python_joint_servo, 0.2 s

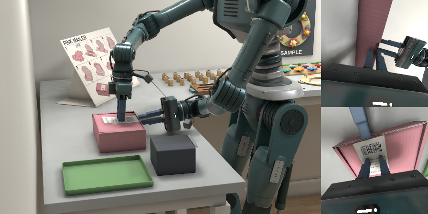R joints 65 14 -87 80 62 -81 70, 478 -19 876, 8 0 -100, 4 100 0, 26. L joints 33 11 -104 87 -51 -90 19, 405 -19 858, 99 -4 -13, 13 -1 99, 10. Torso joints 485. Base. Camera 754 1653 1384, -23 -93 -27, -97 24 -2
right.servo_j([1.129, 0.240, -1.519, 1.388, 1.077, -1.411, 1.220])
right.gripper.move(0.026)
left.servo_j([0.572, 0.185, -1.817, 1.519, -0.892, -1.573, 0.328])
left.gripper.move(0.010)
torso.move(0.485)
base.move(0.000, 0.000, 0.000)

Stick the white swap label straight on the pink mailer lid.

right.servo_j([1.108, 0.263, -1.528, 1.469, 1.060, -1.428, 1.278])
left.servo_j([0.574, 0.186, -1.816, 1.520, -0.890, -1.570, 0.327])
